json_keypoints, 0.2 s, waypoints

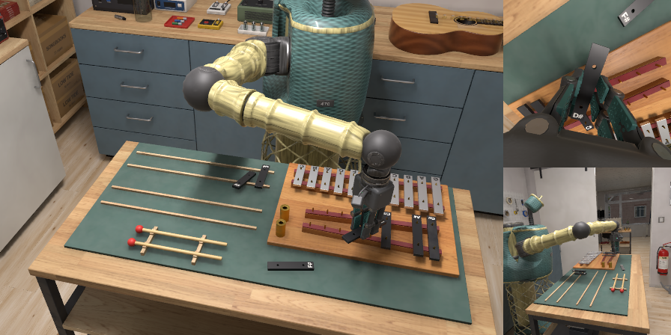R 809 30 124, 1 0 -100, -84 -55 -1, 23. Base. Camera 1680 -252 977, -79 0 -61, -1 100 1
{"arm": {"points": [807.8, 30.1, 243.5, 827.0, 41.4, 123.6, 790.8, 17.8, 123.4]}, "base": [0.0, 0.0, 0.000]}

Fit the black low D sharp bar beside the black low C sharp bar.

{"arm": {"points": [785.6, 44.8, 246.2, 796.1, 57.8, 126.2, 774.7, 30.8, 126.3]}, "base": [0.0, 0.0, 0.001]}
